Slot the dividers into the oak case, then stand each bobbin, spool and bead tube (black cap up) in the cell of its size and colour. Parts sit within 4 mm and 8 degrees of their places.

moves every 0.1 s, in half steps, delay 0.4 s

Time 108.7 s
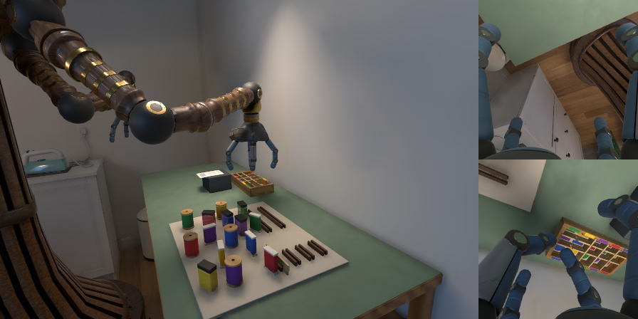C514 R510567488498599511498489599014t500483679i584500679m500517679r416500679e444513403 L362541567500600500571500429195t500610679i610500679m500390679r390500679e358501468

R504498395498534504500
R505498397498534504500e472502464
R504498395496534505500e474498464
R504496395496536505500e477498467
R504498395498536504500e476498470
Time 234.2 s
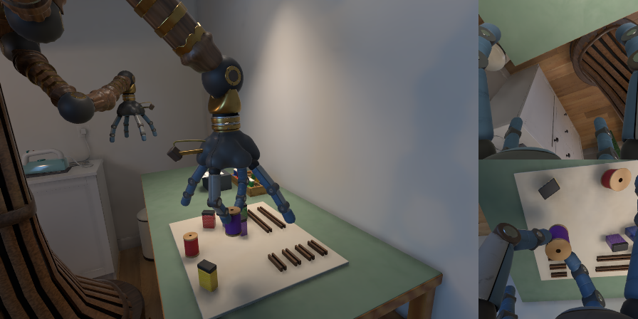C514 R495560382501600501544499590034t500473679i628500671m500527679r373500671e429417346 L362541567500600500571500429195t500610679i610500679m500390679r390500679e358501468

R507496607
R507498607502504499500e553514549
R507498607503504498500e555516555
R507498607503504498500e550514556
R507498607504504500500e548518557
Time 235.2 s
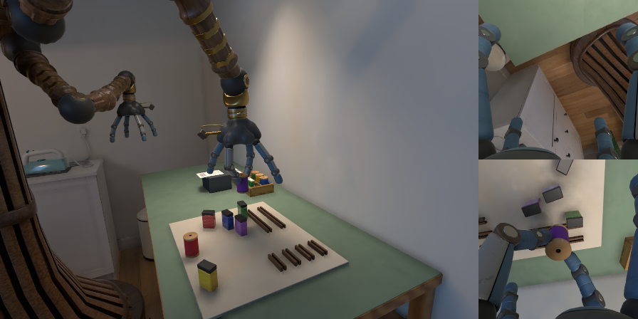C514 R500560439502600505551495586034t500473679i624500673m500527679r377500673e454420370 L363541567500600500571500429195t500610679i610500679m500390679r390500679e358501468

R507496607503504498500e538524578
R507496607502504499500e534526575
R506498606502504499500e531526578
R509496606503504498500e528526580
R507498607503504498500e524528582
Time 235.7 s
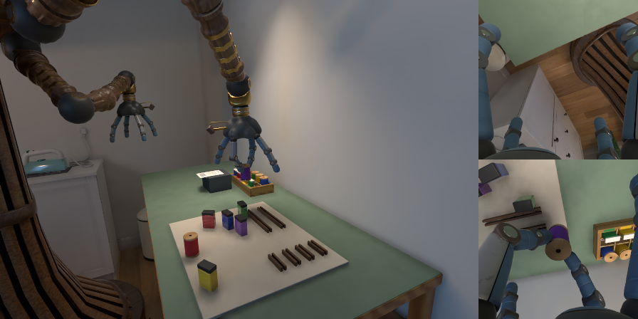C514 R503559469503600507554492584034t500473679i624500673m500527679r377500673e466425389 L363541567500600500571500429195t500610679i610500679m500390679r390500679e358501468

R506498606503504498500e521526584
R507496607503504498500e516524585
R507496607503504498500e513526587
R506498606503502498500e510528589
R508500604503502498500
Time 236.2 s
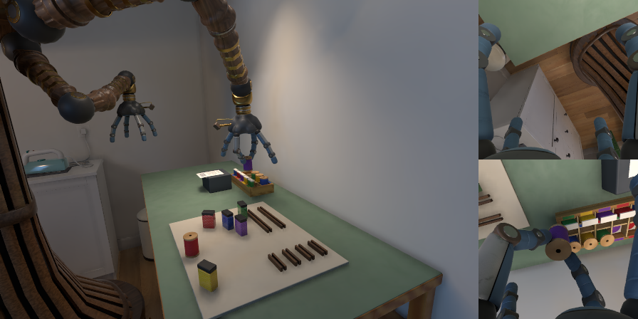C514 R506560498504600509557491582034t500473679i624500673m500527679r377500673e474431411 L363541567500600500571500429195t500610679i610500679m500390679r390500679e358501468

R507504603503504498500
R506524587503504498500
R505540566e494548568
R501544535e494542547
R499536510e496532524
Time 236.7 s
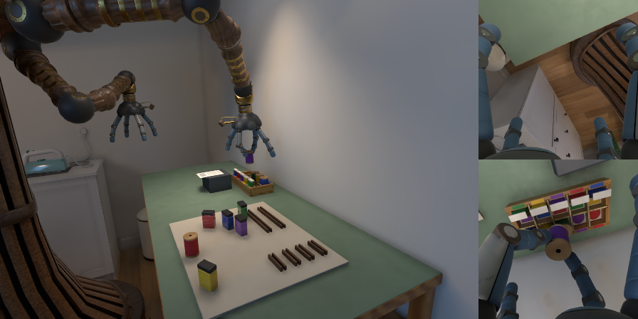C514 R509560528504599511560489580034t500473679i624500673m500527679r377500673e477437434 L363540567500600500571500429195t500610679i610500679m500390679r390500679e358501468

R498520497
hold
R496496498502502499500
hold
hold
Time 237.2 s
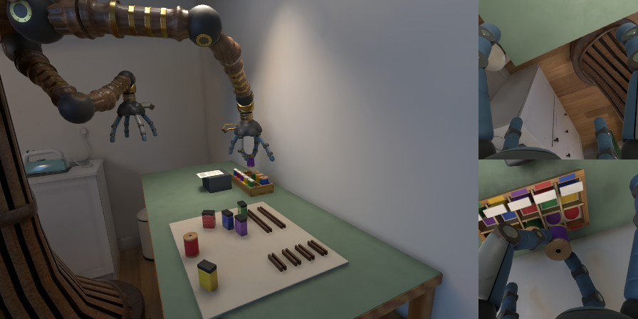C514 R510570543505599512561488578034t500473679i624500673m500527679r377500674e476447449 L363541567500600500571500429195t500610679i610500679m500390679r390500679e358501467

R498514501
R500532500
R497538499
R497534499500500500500
R494522499
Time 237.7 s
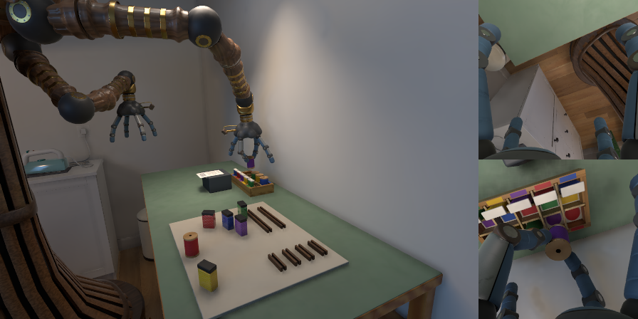C514 R510570543505599513562487578034t500473679i624500673m500527679r377500674e476448449 L363541567500600500571500429195t500610679i610500679m500390679r390500679e358501468

R492510495
R496502493
R497502495
R497504499497500502500
R499506506494500502500
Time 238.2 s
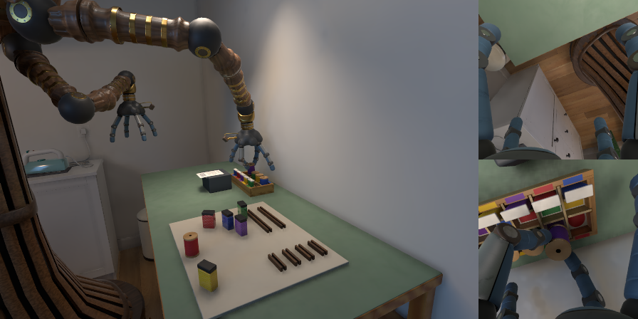C514 R510580543505599512562487578034t500473679i624500673m500527679r377500674e475455450 L363541567500600500571500429195t500610679i610500679m500390679r390500679e358501468

R500510512489500505500e489516553
R502512511485502507500e484522560
R502514511486500504500
R499516506489500502500
R497512502
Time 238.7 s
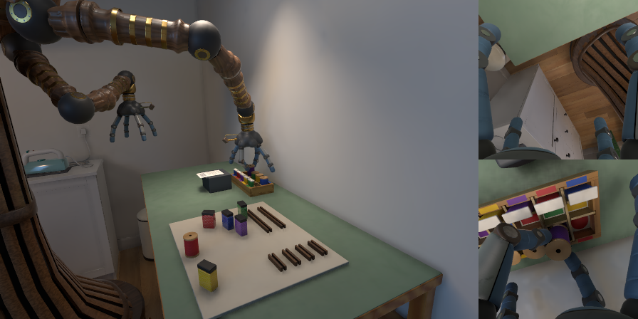C514 R510582543504600509562491578034t500473679i624500673m500527679r377500674e474457455 L363541567500600500571500429195t500610679i610500679m500390679r390500679e358501468

R497508499
hold
hold
hold
hold
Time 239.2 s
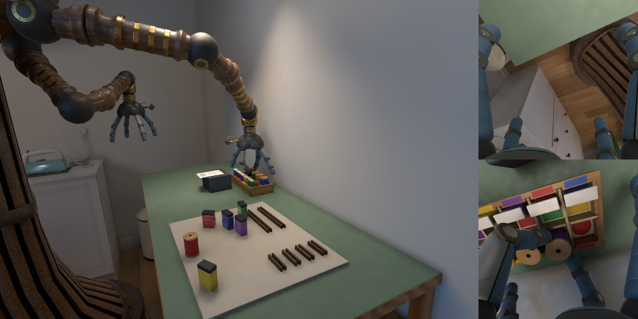C514 R511586544500600500562500578034t500473679i624500673m500527679r377500674e471462463 L363541567500600500571500429195t500610679i610500679m500390679r390500679e358501467

R497496499t500502499m500497499
Rt500499500m500499500
R497494499m500501500
R497490499t500498500m500502500
R497478499t500498500m500503500
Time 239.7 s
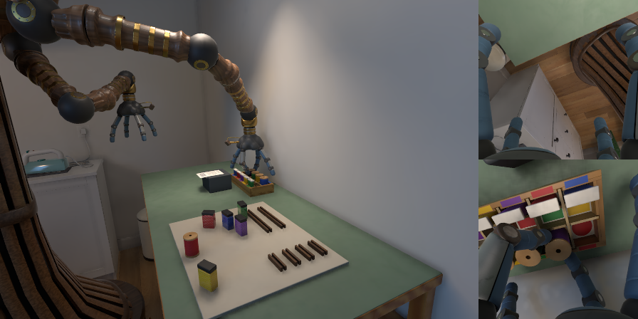C514 R511587544500600500562500578034t500473679i624500673m500527679r377500674e471462463 L363541567500600500571500429195t500610679i610500679m500390679r390500679e358501467

R497464499t500497500m500503500
R497450499t500496500i509500495m500505500r491500494
R495444492i514500491r484500490e509466487
R486444466i516500489r484500489e514454462
R477452439i513500490r487500490e517452437
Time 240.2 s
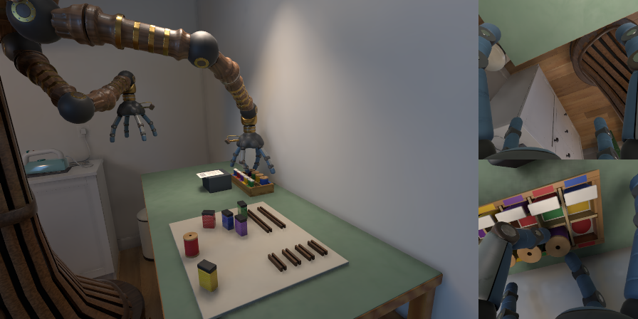C514 R511584544500600500562500578039t500470679i624500673m500529679r377500674e471461462 L363541567500600500571500429195t500610679i610500679m500390679r390500679e358501467

R472468416i509500493r494500494e515460419
R467484405r495500496e511470417
R465494401i503500498e506476417
R464498400r495500496e502476418
R465500401r495500496e497482418
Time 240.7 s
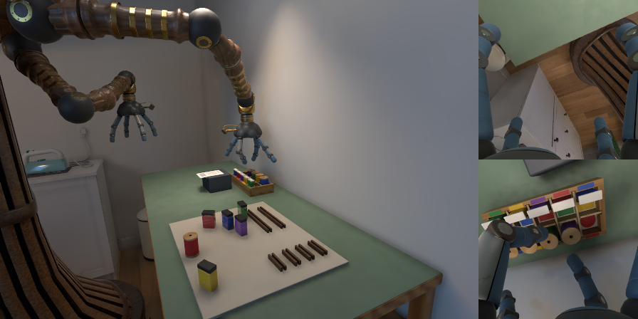C514 R508570535501600500562499578047t500467679i642500661m500533679r362500665e475448452 L363541567500600500571500429195t500610679i610500679m500390679r390500679e358501467

R467498400499502503500i501500499r496500496e494482421
R465498401i502500498r497500497e491482423
R464498400r497500497e487480425
R464498400r496500496e480496406
R467498400e474514398
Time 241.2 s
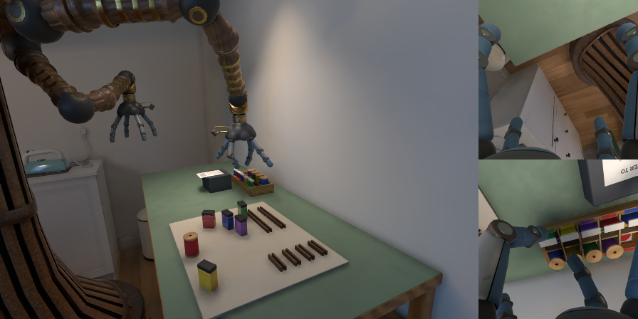C514 R499569507501600501562499578047t500466679i644500659m500534679r357500660e477438427 L363541567500600500571500429195t500610679i610500679m500390679r390500679e358501468

R465500401
R466498403r495500496
R466498403e468484428
R465498401498502501500r497500497e458496413
R465498401e448512400
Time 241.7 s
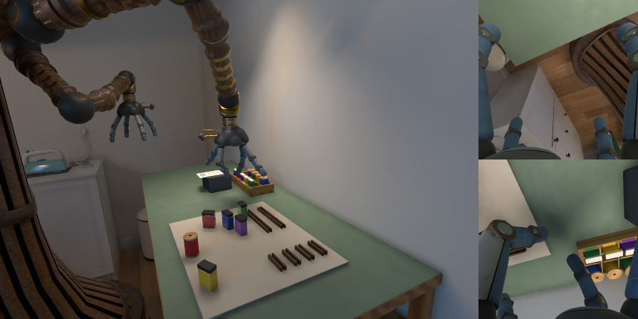C514 R490569480500600501563499578047t500466679i644500659m500534679r357500660e472435402 L363540567500600500571500429195t500610679i610500679m500390679r390500679e358501468

R467498400
R465500401
R466498403499502498500
R466498403e444474436
R465498401
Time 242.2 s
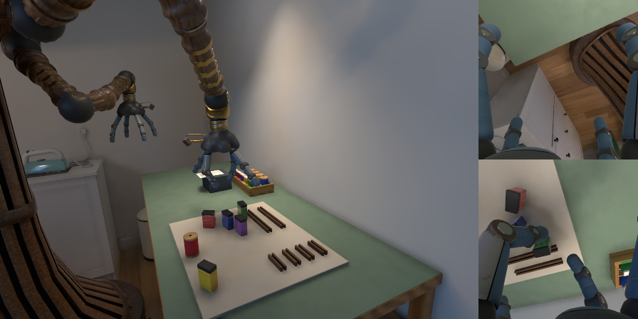C514 R482569452500600501563500577047t500466679i644500659m500534679r354500657e460433377 L362541567500600500571500429195t500610679i610500679m500390679r390500679e358501468

R465498401
R465498401e444470453
R465500401e453458468
R467506405
R471522419
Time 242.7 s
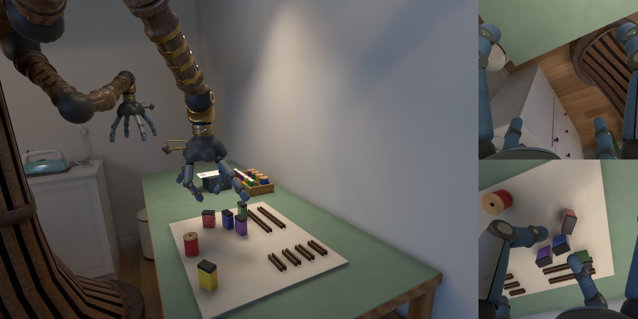C514 R472569422501600500564499577047t500466679i644500659m500534679r354500657e441426353 L363541567500600500571500429195t500610679i610500679m500390679r390500679e358501468

R476538437
R486542464
R495536489
R498520501
hold
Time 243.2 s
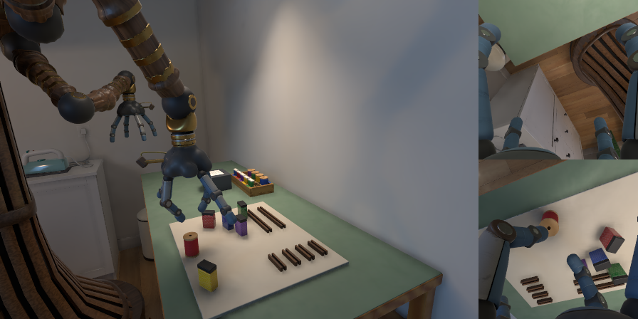C514 R464575398500600501564499577047t500466679i644500659m500534679r354500657e428422344 L362541567500600500571500429195t500610679i610500679m500390679r390500679e358501468

hold
R496496500
hold
hold
R498510501
